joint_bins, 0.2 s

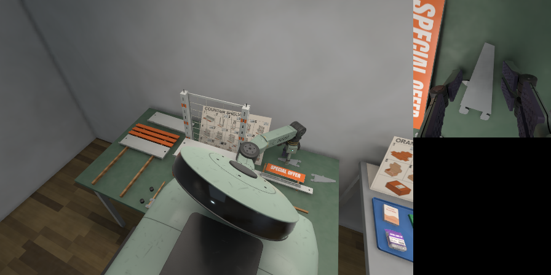R joints -15 92 98 53 84 84 -142, 889 -129 764, 0 0 -100, 97 25 0, 57. Torso joints 618. Base. Camera -74 -50 1796, 64 31 -70, 41 -91 -2

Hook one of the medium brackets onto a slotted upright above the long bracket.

128 127 129 128 129 127 129 121 128 128 128 128
